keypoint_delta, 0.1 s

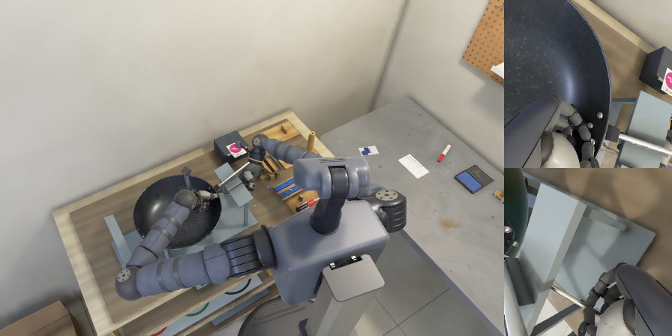R 3 1367 941, 9 22 -97, -60 79 12, 0, tips 18 41 105, 19 56 107, 7 45 63, -11 43 56, -22 42 51. L -111 1300 891, 78 48 41, 62 -71 -34, 0, tips 18 -37 105, 19 -55 107, 6 -45 63, -10 -43 56, -22 -42 51. Base. Camera 1478, 1 78 62, 100 -2 0

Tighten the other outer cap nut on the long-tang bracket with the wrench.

R500500500500501500500501500t503523484i509470467r501499500l500500500 L500500500503497500497504501t500498499i500504498m500501500r500500500l501501501 B500500500
